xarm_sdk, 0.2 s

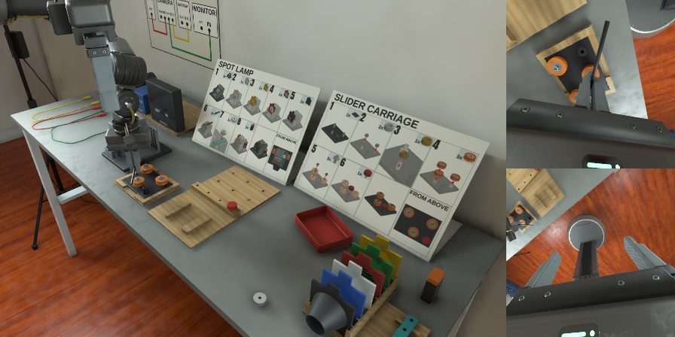R 360 -141 476, 0 0 -100, 0 -100 0, 110. L 403 277 73, 1 0 -100, -96 28 -1, 4. Base. Camera 346 -700 680, 33 77 -55, 92 -40 0
right.set_servo_cartesian([360.5, -140.5, 476.2, -180.0, 0.0, 0.0])
right.set_gripper_position(850)
left.set_servo_cartesian([402.7, 276.7, 73.3, -179.6, -0.1, -106.0])
left.set_gripper_position(33)
base.move(0.0, 0.0, 0.0)

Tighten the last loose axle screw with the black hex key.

right.set_servo_cartesian([360.4, -140.7, 476.2, -180.0, 0.0, 0.0])
left.set_servo_cartesian([412.2, 290.3, 78.7, -179.9, 0.0, -82.7])
left.set_gripper_position(0)
